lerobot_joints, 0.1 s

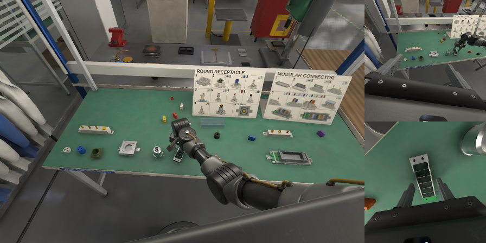R joints 26 -10 -18 57 10 -84 45, 546 -90 34, 0 0 -100, 56 83 0, 56. L joints 69 130 -90 132 -12 23 -113, 307 508 474, 77 -41 -49, -53 -84 -13, 110. Torso joints 940. Base. Head -11 52. Camera 124 -14 829, 61 -12 -79, -19 -98 0
{"right_j1.pos": 25.7, "right_j2.pos": -10.1, "right_j3.pos": -18.0, "right_j4.pos": 56.9, "right_j5.pos": 10.4, "right_j6.pos": -84.2, "right_j7.pos": 44.5, "right_grip.pos": 51, "left_j1.pos": 69.2, "left_j2.pos": 130.0, "left_j3.pos": -90.4, "left_j4.pos": 131.5, "left_j5.pos": -11.7, "left_j6.pos": 22.7, "left_j7.pos": -113.3, "left_grip.pos": 100, "t1.pos": 940.1, "forward.pos": 0.0, "left.pos": 0.0, "turn_left.pos": 0.0, "pan.pos": -10.9, "tilt.pos": 51.9}

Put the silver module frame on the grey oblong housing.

{"right_j1.pos": 25.9, "right_j2.pos": -10.4, "right_j3.pos": -17.5, "right_j4.pos": 54.3, "right_j5.pos": 10.1, "right_j6.pos": -81.8, "right_j7.pos": 44.4, "right_grip.pos": 46, "left_j1.pos": 69.3, "left_j2.pos": 130.0, "left_j3.pos": -90.4, "left_j4.pos": 131.5, "left_j5.pos": -11.7, "left_j6.pos": 22.7, "left_j7.pos": -113.3, "left_grip.pos": 100, "t1.pos": 940.2, "forward.pos": 0.0, "left.pos": 0.0, "turn_left.pos": 0.0, "pan.pos": -10.9, "tilt.pos": 51.9}
